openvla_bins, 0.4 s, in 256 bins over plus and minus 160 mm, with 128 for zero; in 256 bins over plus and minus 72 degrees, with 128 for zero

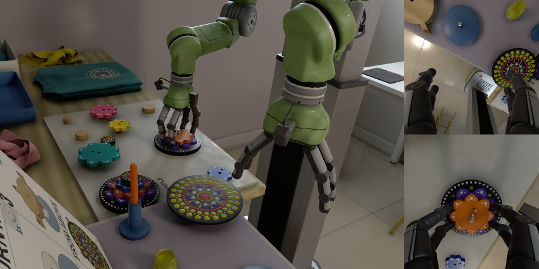R -68 -5 1084, -9 88 47, 57 -34 74, 72, tips 18 -44 147, 18 44 147, -18 44 147, -18 -44 147. L 133 79 626, -9 88 47, -86 -30 41, 126, tips 18 74 147, 18 -74 147, -18 -74 147, -18 74 147. Base. Camera 1338, 8 -88 -47

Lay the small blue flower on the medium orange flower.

136 117 112 128 124 126 143 128 131 128 128 125 128 128 125 128 128 131 128 128 128 128 128 128 128 255 128 128 128 128 128 128 128 128 128 128 128 128 128 128 128
